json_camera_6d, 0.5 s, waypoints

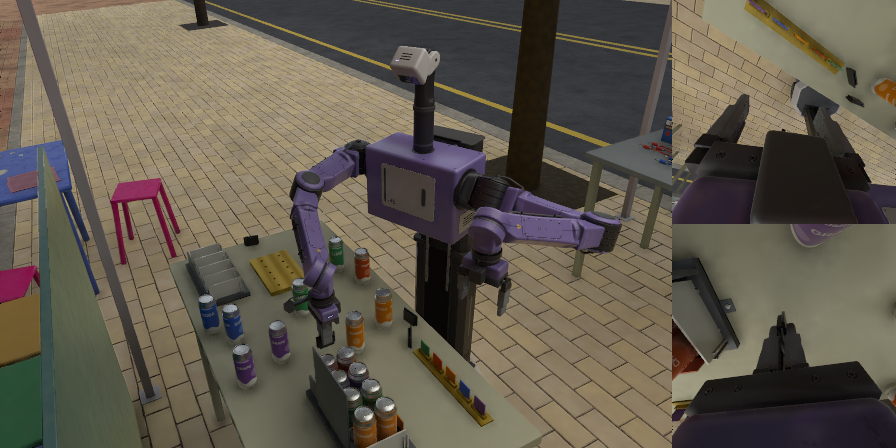R -29 310 1462, 6 87 49, -45 -42 79, 10. L 355 188 1306, 6 87 49, -73 -30 62, 94. Base. Camera 1057, -6 -87 -49
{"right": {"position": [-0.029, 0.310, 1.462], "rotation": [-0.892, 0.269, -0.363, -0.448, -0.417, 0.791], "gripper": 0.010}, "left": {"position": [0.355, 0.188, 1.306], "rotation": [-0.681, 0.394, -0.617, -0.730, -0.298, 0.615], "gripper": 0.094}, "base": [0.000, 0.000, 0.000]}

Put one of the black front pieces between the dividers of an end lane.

{"right": {"position": [-0.030, 0.309, 1.463], "rotation": [-0.892, 0.269, -0.364, -0.448, -0.416, 0.791], "gripper": 0.000}, "left": {"position": [0.355, 0.188, 1.306], "rotation": [-0.681, 0.394, -0.617, -0.730, -0.298, 0.615], "gripper": 0.094}, "base": [0.000, 0.000, -0.111]}
